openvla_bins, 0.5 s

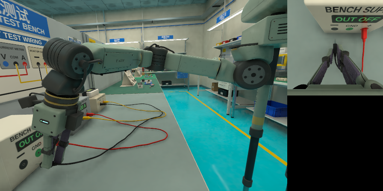R -225 152 322, -31 92 23, 5 -22 97, 11. Base. Camera 265, -5 -97 -22

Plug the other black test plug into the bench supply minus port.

110 128 127 130 128 129 1 128 128 128
